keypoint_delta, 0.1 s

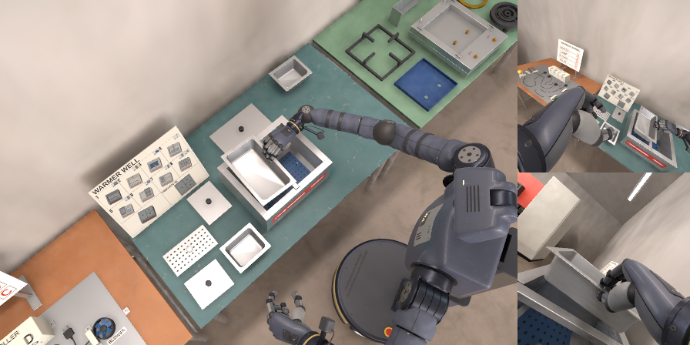R -25 1496 681, -53 67 -51, -46 -74 -50, 0, tips 16 40 123, 21 54 125, 5 52 125, -13 54 121, -28 50 109. L 10 1094 123, 3 64 77, 100 0 -4, 19, tips 15 -23 124, 15 -71 126, 7 -44 74, -10 -40 66, -21 -39 60. Base. Camera 1737, -5 92 38, 100 5 0

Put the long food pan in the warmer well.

R493514497513511504513513502t501529485i499478489m500490494r500498499l500499500 L500500499496500501505500501t500500500i500500500m500500500r500500500l500500500 B500500500
